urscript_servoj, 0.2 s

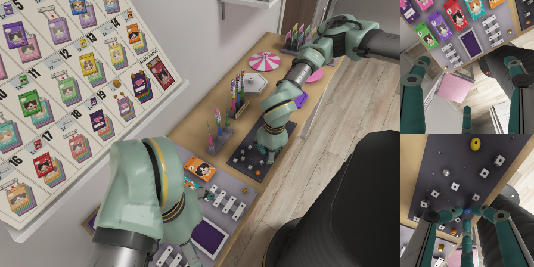R joints 79 31 -102 115 -135 95 60, 407 -109 30, 0 0 -100, -100 2 0, 22, tips 0 -19 147, 16 9 146, -17 9 147. L joints 109 55 -96 118 -114 114 -66, 420 270 257, 0 0 -100, 0 -100 0, 142, tips 0 82 147, 71 -41 147, -71 -41 147. Torso joints 343. Camera 282 303 699, 45 -42 -79, -79 -59 -14
servoj([1.3731, 0.5365, -1.7720, 2.0151, -2.3580, 1.6503, 1.0491]) # right
rq_move(216) # right
set_thumb([0.000, -0.019, 0.147]) # right
set_index([0.016, 0.009, 0.146]) # right
set_middle([-0.017, 0.009, 0.147]) # right
servoj([1.8946, 0.9678, -1.6733, 2.0562, -1.9947, 1.9969, -1.1447]) # left
rq_move(0) # left
set_thumb([0.000, 0.082, 0.147]) # left
set_index([0.071, -0.041, 0.147]) # left
set_middle([-0.071, -0.041, 0.147]) # left
set_torso([0.343])

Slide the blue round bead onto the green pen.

servoj([1.3447, 0.5315, -1.7826, 1.9953, -2.3799, 1.6293, 1.0538]) # right
rq_move(217) # right
set_thumb([0.000, -0.018, 0.147]) # right
set_middle([-0.016, 0.009, 0.147]) # right
